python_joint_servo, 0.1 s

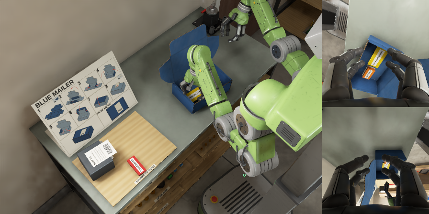R joints 14 17 64 34 100 -165 -108, 582 -224 191, 0 38 -93, -100 0 -1, 29, tips 18 -23 147, 18 23 146, -18 23 146, -18 -23 147. L joints -14 -25 88 52 63 -152 -77, 460 99 125, 1 -1 -100, 90 43 1, 54, tips 19 35 147, 18 -35 146, -18 -35 147, -18 35 146. Torso joints 742. Base. Camera -161 756 1338, 44 -33 -83, -60 -80 0
right.servo_j([0.240, 0.303, 1.109, 0.602, 1.741, -2.873, -1.882])
right.gripper.move(0.029)
right.move_thumb(0.018, -0.023, 0.147)
right.move_index(0.018, 0.023, 0.146)
right.move_middle(-0.018, 0.023, 0.146)
right.move_ring(-0.018, -0.023, 0.147)
left.servo_j([-0.253, -0.436, 1.539, 0.903, 1.108, -2.649, -1.336])
left.gripper.move(0.054)
left.move_thumb(0.019, 0.035, 0.147)
left.move_index(0.018, -0.035, 0.146)
left.move_middle(-0.018, -0.035, 0.147)
left.move_ring(-0.018, 0.035, 0.146)
torso.move(0.742)
base.move(0.000, 0.000, 0.000)

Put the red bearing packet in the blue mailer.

right.servo_j([0.240, 0.304, 1.128, 0.585, 1.743, -2.877, -1.877])
right.gripper.move(0.030)
right.move_thumb(0.018, -0.023, 0.146)
right.move_index(0.018, 0.023, 0.145)
right.move_middle(-0.018, 0.023, 0.147)
right.move_ring(-0.018, -0.023, 0.146)
left.servo_j([-0.074, -0.586, 1.613, 0.992, 1.156, -2.707, -1.258])
left.gripper.move(0.055)
left.move_index(0.018, -0.036, 0.146)
left.move_middle(-0.018, -0.036, 0.147)
left.move_ring(-0.018, 0.036, 0.146)
torso.move(0.738)
